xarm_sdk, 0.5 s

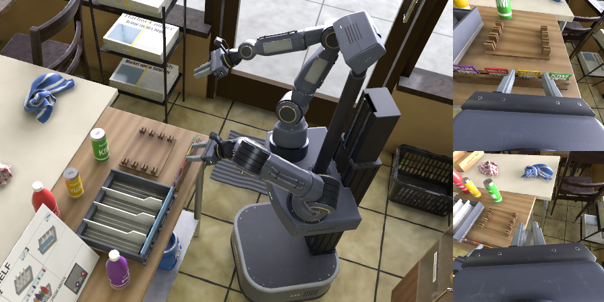R 416 -353 1078, 81 -12 -57, -15 -99 -1, 16. L 459 -138 863, 76 -40 -52, -47 -88 0, 57. Base. Camera 656 1017 2383, -17 -59 -79, -98 18 8
right.set_servo_cartesian([415.7, -353.2, 1077.8, -179.4, -55.0, -9.1])
right.set_gripper_position(126)
left.set_servo_cartesian([459.5, -137.7, 863.2, 179.7, -59.0, -27.6])
left.set_gripper_position(443)
base.move(0.0, 0.0, 0.0)

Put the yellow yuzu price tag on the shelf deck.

right.set_servo_cartesian([415.7, -353.1, 1077.7, -179.4, -55.0, -9.1])
left.set_servo_cartesian([459.4, -137.7, 862.8, 179.7, -58.9, -27.7])
left.set_gripper_position(327)
base.move(-0.1, -0.1, 0.0)
